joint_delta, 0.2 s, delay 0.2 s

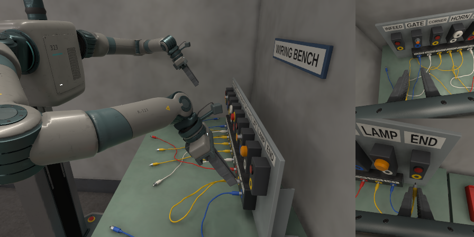R joints 71 48 -83 103 45 -66 60, 741 -282 210, 58 1 -81, 2 -100 0, 13. L joints 65 73 -64 124 58 -74 53, 612 409 321, 57 0 -82, 1 -100 1, 34. Torso joints 859. Base. Camera 667 -794 607, -13 91 -38, 99 12 -3

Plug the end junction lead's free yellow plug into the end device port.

R494491502479495510499488 L500500500500500500500500 B500500500
